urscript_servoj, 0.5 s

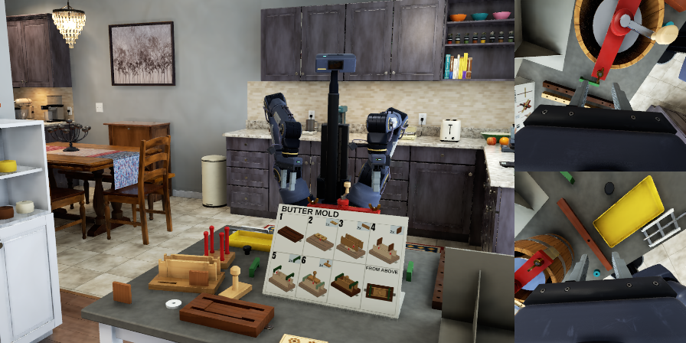R joints -37 22 -17 92 -17 72 67, 448 -119 263, 5 -5 -100, -66 -75 0, 44. L joints -6 36 6 55 -23 93 -72, 568 220 307, 0 0 -100, -99 -13 0, 44. Torso joints 481. Base. Camera 2261 248 669, -95 -26 -18, -26 97 0
servoj([-0.6442, 0.3855, -0.2950, 1.6115, -0.2941, 1.2648, 1.1744]) # right
rq_move(153) # right
servoj([-0.1057, 0.6317, 0.0977, 0.9532, -0.4020, 1.6207, -1.2579]) # left
rq_move(154) # left
set_torso([0.481])
set_base([0.000, 0.000, 0.0000])

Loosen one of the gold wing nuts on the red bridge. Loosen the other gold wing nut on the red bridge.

servoj([-0.7037, 0.7254, -0.3513, 1.0685, -0.0959, 1.5232, 1.7533]) # right
servoj([-0.1058, 0.6305, 0.0979, 0.9544, -0.4014, 1.6211, -1.2578]) # left
